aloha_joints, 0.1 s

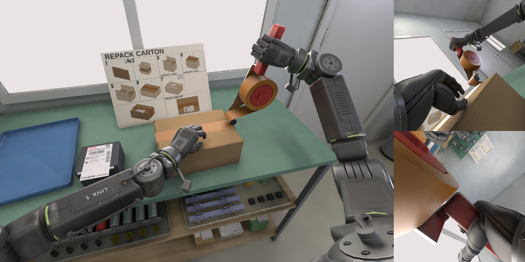R joints 30 54 11 81 133 -59 -143, 579 -430 1162, 98 16 13, -19 95 26, 9, tips -14 3 99, 19 25 66, 5 25 66, -7 23 65, -16 26 67. L joints 64 10 -88 94 -27 -23 92, 495 -227 941, 40 -68 -61, -31 53 -79, 10, tips 14 -30 103, 18 -52 105, 3 -53 105, -11 -53 102, -23 -55 92. Torso joints 667. Base. Head -26 41. Camera 126 -37 1345, 68 -32 -66, -43 -90 0
[1.113, 0.181, -1.538, 1.633, -0.474, -0.404, 1.600, 0.13, 0.014, -0.030, 0.103, 0.018, -0.052, 0.105, 0.003, -0.053, 0.105, -0.011, -0.053, 0.102, -0.023, -0.055, 0.092, 0.532, 0.937, 0.188, 1.411, 2.316, -1.034, -2.496, 0.11, -0.014, 0.003, 0.099, 0.019, 0.025, 0.066, 0.005, 0.025, 0.066, -0.007, 0.023, 0.065, -0.016, 0.026, 0.067, 0.667, 0.000, 0.000, 0.000, -0.446, 0.722]

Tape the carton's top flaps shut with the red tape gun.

[1.092, 0.172, -1.530, 1.605, -0.498, -0.388, 1.604, 0.51, 0.007, 0.001, 0.104, 0.018, -0.052, 0.105, 0.003, -0.054, 0.105, -0.011, -0.053, 0.102, -0.023, -0.055, 0.092, 0.549, 0.948, 0.164, 1.409, 2.305, -1.036, -2.486, 0.09, -0.014, 0.005, 0.100, 0.019, 0.025, 0.063, 0.004, 0.026, 0.062, -0.007, 0.022, 0.059, -0.013, 0.025, 0.060, 0.666, 0.000, 0.000, 0.000, -0.446, 0.722]
